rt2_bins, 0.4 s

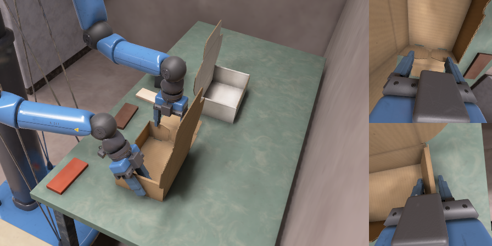R 499 -123 33, 57 -2 -82, 0 -100 3, 38. L 484 101 85, 2 0 -100, -100 1 -2, 80. Base. Camera 776 -709 888, -21 71 -67, 93 37 9

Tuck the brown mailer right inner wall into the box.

0 128 126 129 127 128 128 249 128 128 128 128 128 128 37 128 128 128
